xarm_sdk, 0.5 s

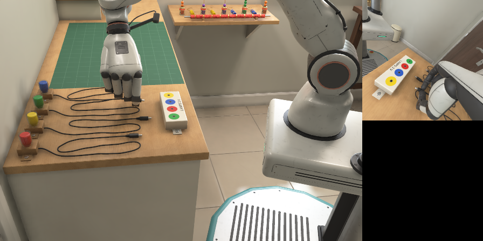R 574 72 28, -5 -2 -100, -42 91 0, 0, tips 24 54 154, 26 80 156, 9 62 94, -14 58 84, -30 58 76. Base. Camera 252 866 562, 18 -80 -57, -97 -25 4
arm.set_servo_cartesian([573.5, 72.3, 28.1, 179.9, -3.0, -154.9])
arm.set_gripper_position(0)
arm.move_thumb(24.4, 54.0, 154.1)
arm.move_index(25.9, 79.6, 156.5)
arm.move_middle(9.5, 61.7, 93.6)
arm.move_ring(-13.9, 57.8, 83.5)
arm.move_little(-30.2, 58.0, 75.8)
base.move(0.0, 0.0, 0.0)

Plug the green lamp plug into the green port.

arm.set_servo_cartesian([566.1, 84.2, 80.4, 176.8, 17.7, -151.8])
arm.move_thumb(25.3, 62.4, 150.2)
arm.move_index(27.4, 71.2, 152.4)
arm.move_middle(9.5, 63.8, 89.8)
arm.move_ring(-14.2, 60.0, 79.9)
arm.move_little(-30.4, 59.2, 72.8)
base.move(-0.2, -0.1, 0.0)
